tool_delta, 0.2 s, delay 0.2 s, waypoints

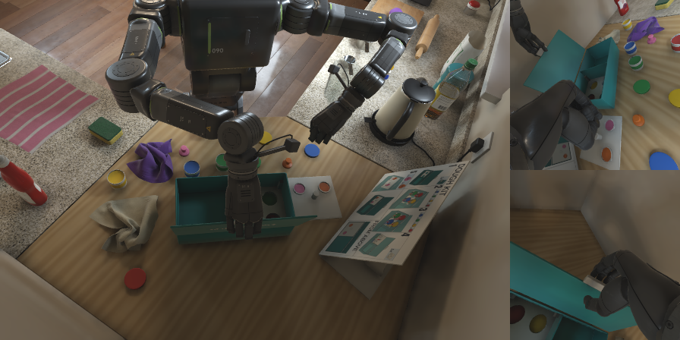R 78 708 307, 8 100 6, 11 5 -99, 35, tips 14 22 124, 21 72 125, 4 72 125, -12 73 122, -28 75 109. L 281 795 622, -7 100 -6, 78 9 61, 0, tips 21 -44 80, 17 -47 124, 6 -44 75, -10 -40 67, -22 -39 60. Base. Camera 988, 10 85 52, 99 -12 0

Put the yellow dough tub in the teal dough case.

R502501483499500500507t501496500i500504500m500504500r500504500l500504500 L500501500t500500500i500500500m500500500r500500500l500500500 B500500501
